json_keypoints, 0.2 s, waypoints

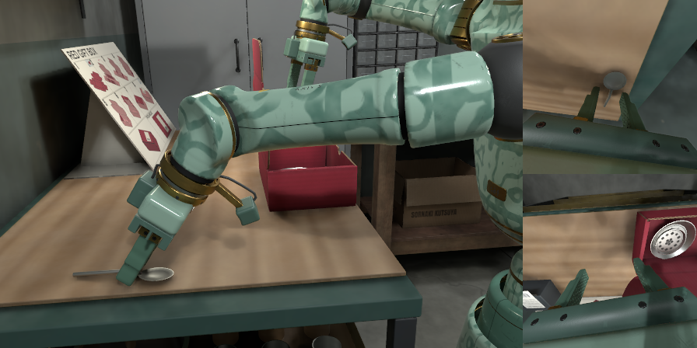R 494 -224 1014, 25 -1 -97, -17 98 -5, 78. L 763 241 889, 55 -9 -83, 17 99 1, 35. Base. Camera 628 738 1163, -5 -95 -32, -100 7 -4
{"right": {"points": [464.4, -223.2, 1130.3, 502.5, -272.4, 1016.6, 486.0, -176.1, 1011.5]}, "left": {"points": [696.4, 252.0, 987.9, 767.5, 268.8, 888.8, 758.3, 214.1, 888.5]}, "base": [0.0, 0.0, 0.000]}

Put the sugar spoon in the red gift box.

{"right": {"points": [463.4, -223.1, 1130.9, 501.6, -272.3, 1017.3, 485.1, -176.0, 1012.2]}, "left": {"points": [700.3, 251.9, 981.8, 772.0, 268.8, 883.1, 762.7, 214.0, 882.7]}}
